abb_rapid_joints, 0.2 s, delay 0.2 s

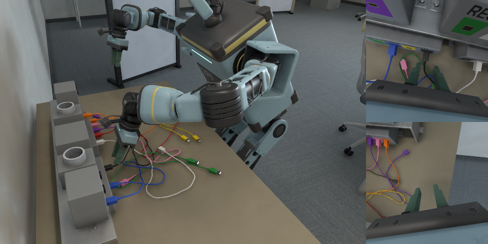R joints 129 80 -85 124 92 -85 25, 448 -363 192, 28 10 -96, 33 -94 -1, 32. L joints 129 40 -111 107 66 -64 74, 580 185 65, 43 -1 -90, -3 -100 0, 32. Torso joints 363. Base. Camera 677 968 680, -34 -78 -53, -91 40 0
T_ROB_R: MoveAbsJ [129.3,80.4,-85.2,124.0,92.2,-84.8,25.0], vmax, fine, tool0;
T_ROB_R: g_MoveTo 31.7;
T_ROB_L: MoveAbsJ [128.7,39.8,-111.5,107.2,66.3,-63.6,73.6], vmax, fine, tool0;
T_ROB_L: g_MoveTo 31.7;
Set_torso [363.3];
Set_base [0.0,0.0,0.0];

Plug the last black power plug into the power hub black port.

T_ROB_R: MoveAbsJ [129.7,80.4,-84.9,124.0,92.5,-85.2,25.1], vmax, fine, tool0;
T_ROB_L: MoveAbsJ [131.1,35.4,-111.2,112.8,69.4,-58.6,60.9], vmax, fine, tool0;
Set_torso [360.4];
Set_base [0.2,0.0,0.0];
